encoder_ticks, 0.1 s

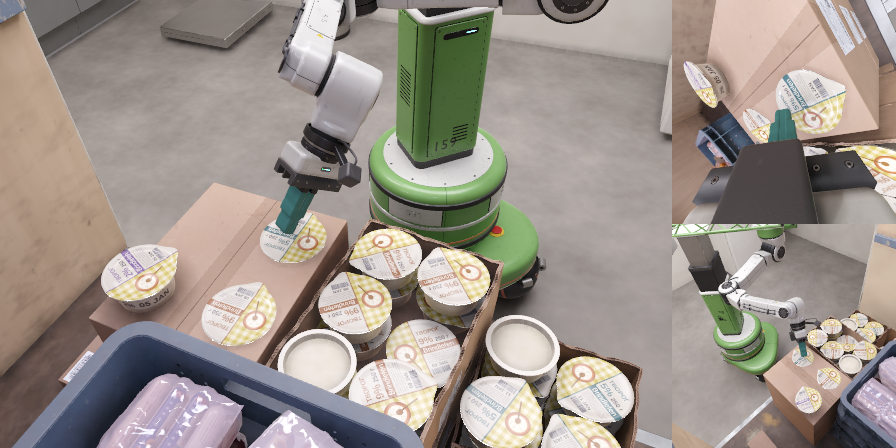R joints 126 86 -86 102 -120 73 -36, 483 -562 427, 15 -55 -82, -21 79 -57, 0. Torso joints 335. Camera 1113 -672 1036, -69 20 -70, 34 94 -6
3485,3030,1073,3212,678,2881,1636,0,335

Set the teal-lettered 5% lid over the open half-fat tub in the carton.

3485,3029,1072,3212,677,2880,1636,0,335
